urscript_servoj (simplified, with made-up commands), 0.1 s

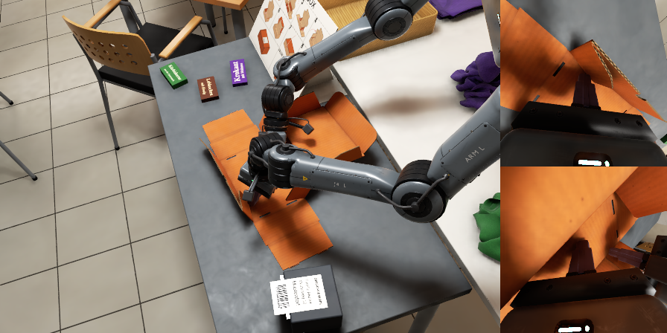R joints 36 -9 -14 30 -51 -39 47, 534 78 17, 3 62 -78, -22 77 60, 0. L joints 24 11 -24 68 -34 -69 -59, 573 175 28, 26 4 -96, 89 -41 22, 0. Torso joints 510. Base. Camera 353 832 1052, 19 -59 -79, -98 -16 -11
right: servoj([0.6284, -0.1488, -0.2471, 0.5283, -0.8923, -0.6747, 0.8274])
right: rq_move(255)
left: servoj([0.4109, 0.1978, -0.4273, 1.1882, -0.5902, -1.2047, -1.0282])
left: rq_move(255)
set_torso([0.510])
set_base([0.000, 0.000, 0.0000])

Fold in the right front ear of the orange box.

right: servoj([0.6200, -0.1486, -0.2563, 0.5271, -0.8736, -0.6701, 0.8180])
right: rq_move(241)
left: servoj([0.4109, 0.1997, -0.4225, 1.1884, -0.5939, -1.2010, -1.0289])
set_base([0.000, 0.000, 0.0003])
